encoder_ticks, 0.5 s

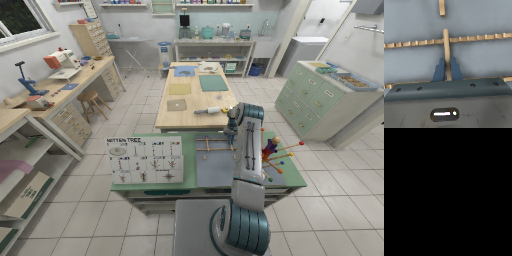R joints 16 68 5 66 -12 71 -7, 591 -148 830, -43 -2 -90, -2 100 -1, 11. Torso joints 593. Base. Camera 4 149 1605, 69 -1 -72, -1 -100 0
2226,2824,2106,2803,1915,2852,1964,11,593,0,0,2048

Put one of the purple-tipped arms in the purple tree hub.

2227,2806,2106,2811,1916,2860,1963,0,593,0,0,2048
